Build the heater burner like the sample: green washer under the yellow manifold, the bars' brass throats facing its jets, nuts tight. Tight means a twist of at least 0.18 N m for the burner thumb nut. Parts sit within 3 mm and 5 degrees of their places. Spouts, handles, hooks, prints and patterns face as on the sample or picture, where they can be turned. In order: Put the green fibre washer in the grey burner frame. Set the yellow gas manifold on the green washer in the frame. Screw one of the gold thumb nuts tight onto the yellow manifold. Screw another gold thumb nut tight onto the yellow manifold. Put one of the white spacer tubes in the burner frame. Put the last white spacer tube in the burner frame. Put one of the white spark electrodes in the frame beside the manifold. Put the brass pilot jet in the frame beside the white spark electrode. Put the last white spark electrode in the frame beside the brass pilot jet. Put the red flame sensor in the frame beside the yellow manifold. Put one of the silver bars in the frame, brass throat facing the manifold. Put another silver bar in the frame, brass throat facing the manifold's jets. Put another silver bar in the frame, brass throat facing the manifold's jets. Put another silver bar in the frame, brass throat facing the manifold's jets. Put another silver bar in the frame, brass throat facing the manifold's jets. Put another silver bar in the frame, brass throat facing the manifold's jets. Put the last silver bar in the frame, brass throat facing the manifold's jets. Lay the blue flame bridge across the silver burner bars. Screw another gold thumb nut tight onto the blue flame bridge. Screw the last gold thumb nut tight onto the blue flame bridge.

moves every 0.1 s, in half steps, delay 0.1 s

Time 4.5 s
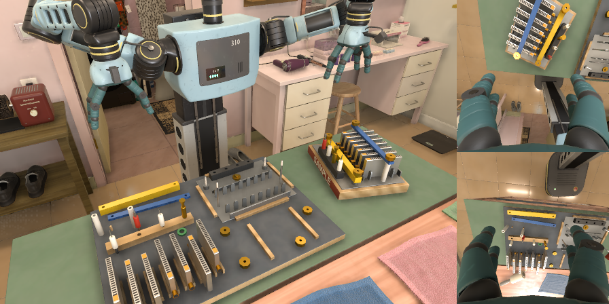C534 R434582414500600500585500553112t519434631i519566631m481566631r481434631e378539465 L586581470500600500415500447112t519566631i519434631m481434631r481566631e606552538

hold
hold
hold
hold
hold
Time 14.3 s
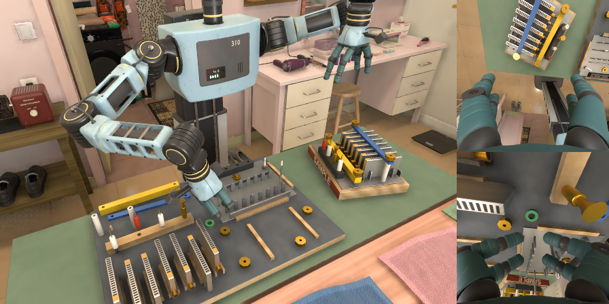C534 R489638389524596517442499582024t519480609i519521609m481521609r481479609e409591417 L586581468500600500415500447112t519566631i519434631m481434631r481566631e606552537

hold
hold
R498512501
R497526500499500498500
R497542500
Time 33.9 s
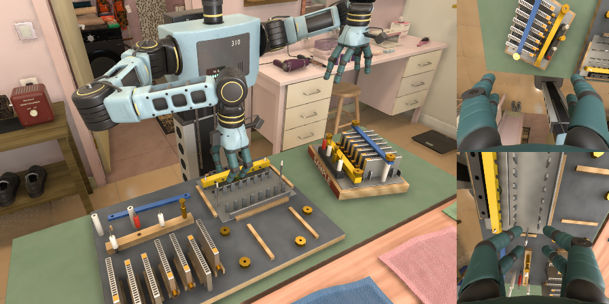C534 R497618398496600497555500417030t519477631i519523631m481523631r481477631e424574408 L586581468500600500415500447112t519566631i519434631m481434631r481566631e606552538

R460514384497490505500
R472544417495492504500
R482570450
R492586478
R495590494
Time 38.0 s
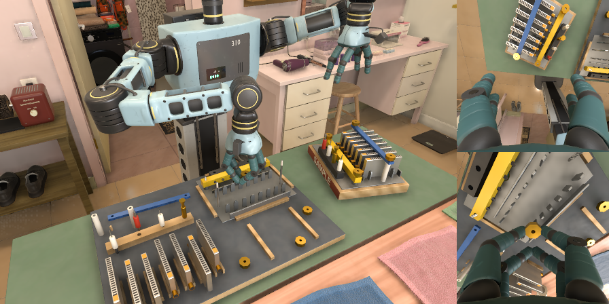C534 R509624408497600492595500469018t519484631i519518631m481505627r481493627e437576407 L586581468500600500415500447112t519566631i519434631m481434631r481566631e606552537

R577498642500440500500
R569512625500448500500
R555528603500458500500
R535538567502474499500
R516538534502486499500
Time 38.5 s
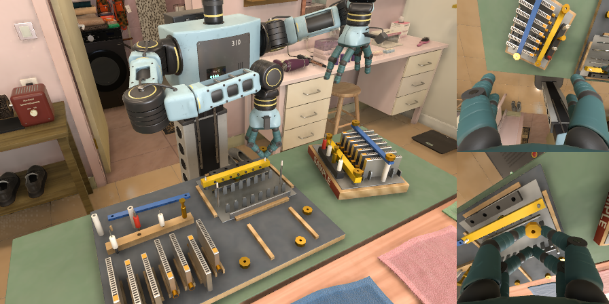C534 R524626435500600491600501507018t519484631i519518631m481505627r481493627e455578409 L586581469500600500415500447112t519566631i519434631m481434631r481566631e606552537

R503526513
hold
hold
R498498501
hold
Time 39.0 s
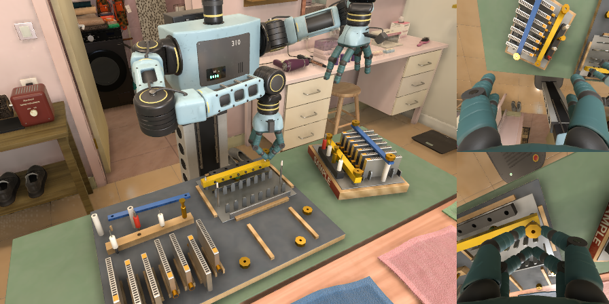C534 R525630438501600491599500511018t519484631i519518631m481505627r481493627e456579409 L586581469500600500415500447112t519566631i519434631m481434631r481566631e606552537

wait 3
R497498500
hold
hold
R494504500502500499500
R494510500
R494514500
R496516501
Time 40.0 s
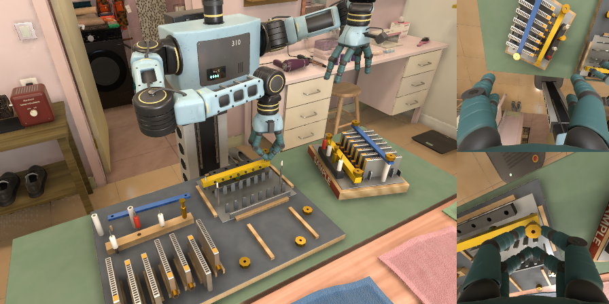C534 R525631437501600492599500511018t519484631i519518631m481505627r481493627e455580409 L586581469500600500415500447112t519566631i519434631m481434631r481566631e606552538

R497516500
R498514501
R498512501
R497512503
hold
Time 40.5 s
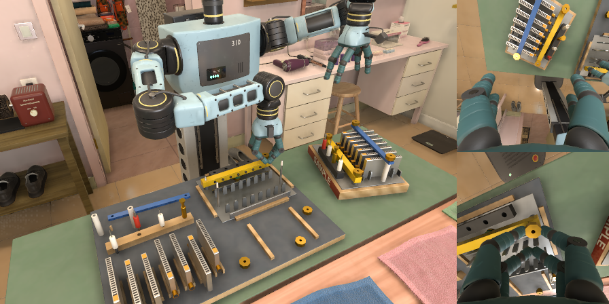C534 R525635437501600492599500511018t519484631i519518631m481505627r481493627e455582410 L586581469500600500415500447112t519566631i519434631m481434631r481566631e606552537

hold
hold
R491500502500536500500
R486500502500574500500
R481500505500612500500
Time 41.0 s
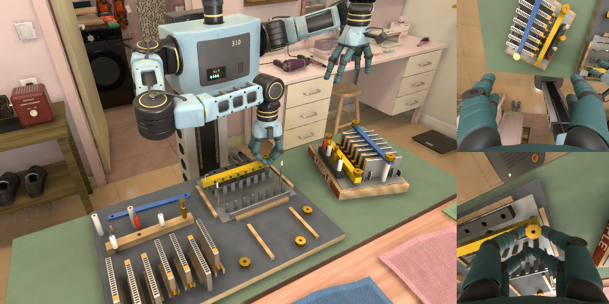C534 R525635438500600492600500500018t519484630i519518631m481505627r481493627e455582410 L586581469500600500415500447112t519566631i519434631m481434631r481566631e606552538

R479500510500630500500
R482500515500640500500
R483500517500644500500
R487500522500646500500e505506503
R492500522500646500500e504500502
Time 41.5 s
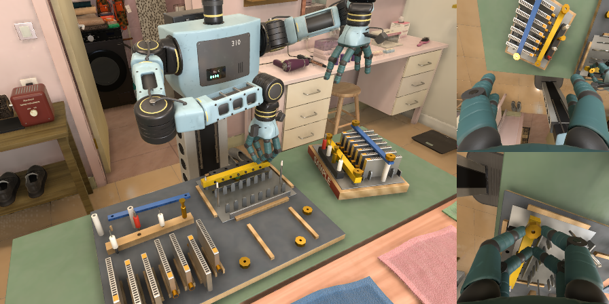C534 R521635439494600495563500423018t518484631i519518631m481505627r481493627e455585410 L586581468500600500415500447112t519566631i519434631m481434631r481566631e606552537

R497498524501646502500e504502502
R501500523501646502500
R507500520500644500500
R511500519500644500500
R514500517500644500500
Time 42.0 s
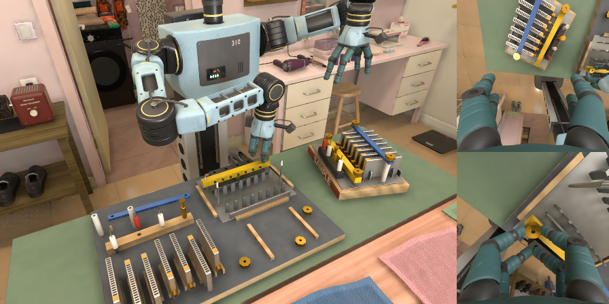C534 R521635445493600504450500413018t518484631i519518631m481505627r481493627e456588411 L586581468500600500415500447112t519566631i519434631m481434631r481566631e606552538

R517500511500646500500t500512496i500477490
R519500507500646500500
R520500502500646500500
R519500497499644498500
R518500493499644498500
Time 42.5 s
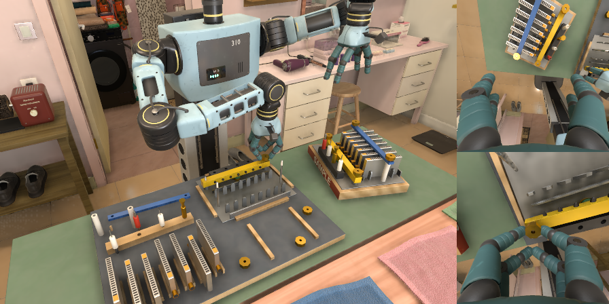C534 R525635447500600508400500505018t518484631i519517631m481505627r481493627e456592413 L586581469500600500415500447112t519566631i519434631m481434631r481566631e606552538

R517500489499644498500
R514500486502646499500e501526510
R510500481502646499500e499528511
R506500479500646500500
R500500479500644500500e498502501
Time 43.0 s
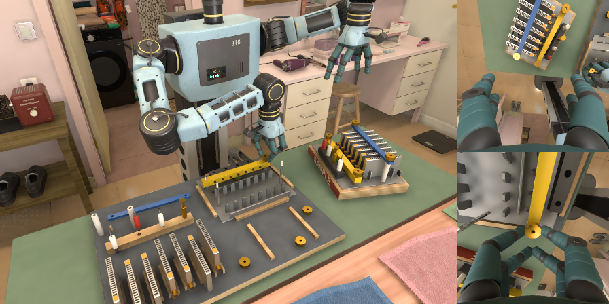C534 R529635444508600504459500591018t518484631i519517631m481505627r481493627e456597415 L586581469500600500415500447112t519566631i519434631m481434631r481566631e606552537

R496500480500642500500e499498498
R492500481499632498500
R489500483500616500500t500509497i500483493m500493497r500507497
R491500489500580500500t500503499i500494498m500498499r500502499
R493500495500544500500t500499500i500501500m500501500r500499500
